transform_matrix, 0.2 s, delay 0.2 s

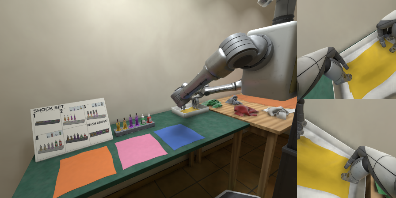R 716 -214 23, -14 9 -99, 99 -1 -14, 8, tips 16 33 134, 16 67 136, 7 47 80, -11 44 71. L 701 -36 57, -14 -9 -99, -99 1 14, 8, tips 16 -33 135, 17 -68 136, 7 -47 80, -11 -43 71. Base. Camera -236 790 482, 87 -43 -25, -46 -89 -6
right matrix: 0.025 0.990 -0.136 0.716 0.996 -0.012 0.092 -0.214 0.089 -0.137 -0.987 0.023; gripper: 0.008; thumb: 0.016 0.033 0.134; index: 0.016 0.067 0.136; middle: 0.007 0.047 0.080; ring: -0.011 0.044 0.071
left matrix: 0.007 -0.990 -0.139 0.701 -0.996 0.006 -0.088 -0.036 0.088 0.139 -0.986 0.057; gripper: 0.008; thumb: 0.016 -0.033 0.135; index: 0.017 -0.068 0.136; middle: 0.007 -0.047 0.080; ring: -0.011 -0.043 0.071
base: 0.000 0.000 0.000

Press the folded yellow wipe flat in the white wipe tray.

right matrix: 0.025 0.990 -0.137 0.716 0.996 -0.012 0.092 -0.214 0.089 -0.139 -0.986 0.022; gripper: 0.009; thumb: 0.015 0.033 0.134; index: 0.016 0.071 0.136
left matrix: 0.006 -0.990 -0.139 0.689 -0.996 0.007 -0.088 -0.037 0.088 0.139 -0.986 0.038; thumb: 0.015 -0.033 0.134; index: 0.016 -0.068 0.136; ring: -0.011 -0.043 0.072
